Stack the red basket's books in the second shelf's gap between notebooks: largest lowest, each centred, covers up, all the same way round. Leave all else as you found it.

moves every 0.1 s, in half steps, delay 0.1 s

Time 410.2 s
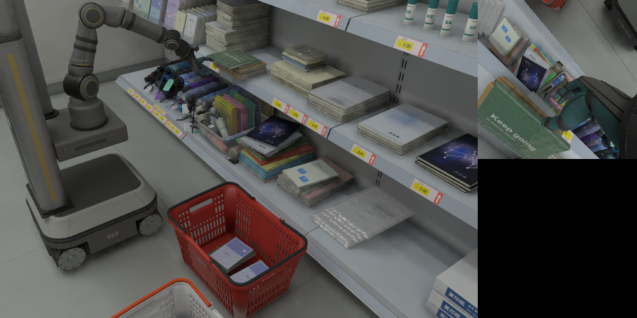C534 R469681695579527556479596484039t512513605i517566606m503565605e368613653

R527506521
R534504525
R538500527
R539500528
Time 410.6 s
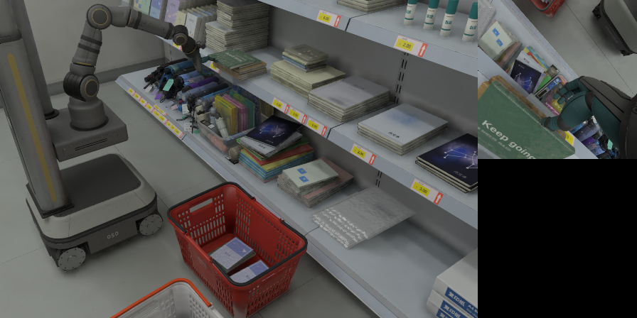C534 R474682699577534554472594480039t512513605i517566606m503565605e372617659

R541500529500498500500
R540500526
R532500521
R522500513500500500500
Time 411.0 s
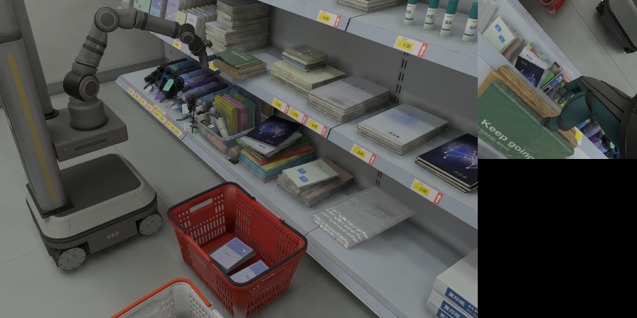C534 R480682703577534554472594480039t512513605i517566606m503565605e377622663

hold
R502496501
R485486489
R472470477499500502500
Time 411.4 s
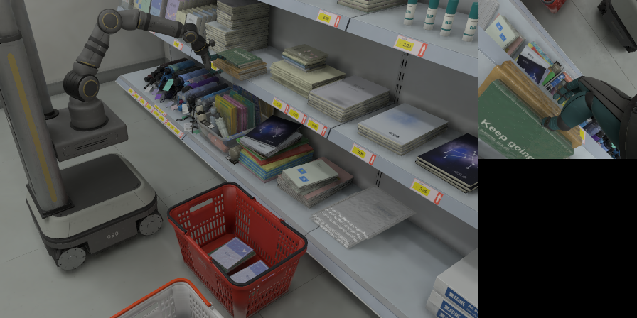C534 R481681704577534554472594480039t512513605i517566606m503565605e378622663

R466446471497500505500
R468422467495500509500
R473400466493500512500
R477384464489500515500e483488490
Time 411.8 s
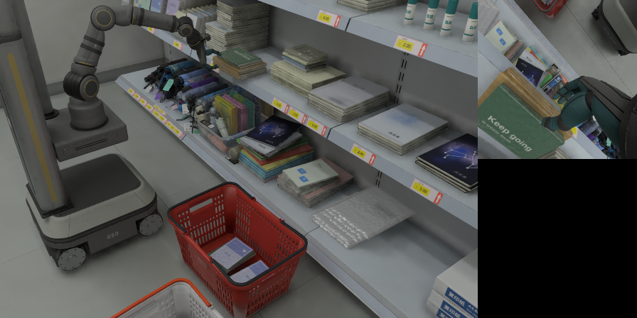C534 R475671699575538554469593478039t512513605i517566606m503565605e373618659

R481380466488500516500e494496499
R481388468489500515500e503502502
R485402475490500513500
R487426479492500509500
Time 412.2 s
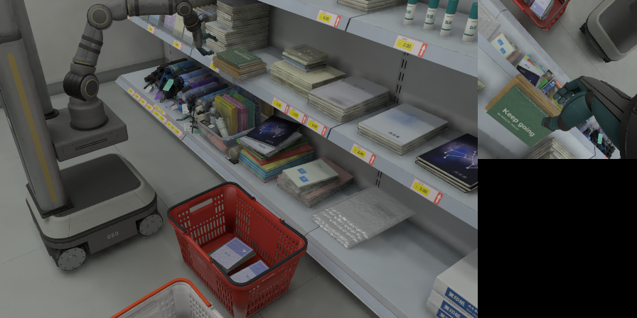C534 R472652693572548551461588472039t512513605i517566606m503565605e372617659

R494454487
R498478492498500503500
hold
hold
